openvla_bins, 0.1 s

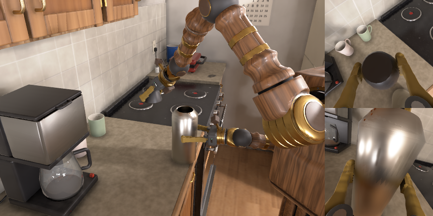R 105 99 1019, -93 -7 37, 36 -40 84, 99. L -46 -56 1025, -50 43 75, 70 -32 64, 73. Camera 657, -1 -90 -43

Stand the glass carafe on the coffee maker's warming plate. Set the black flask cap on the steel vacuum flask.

128 128 128 128 128 128 228 144 129 120 129 124 127 162
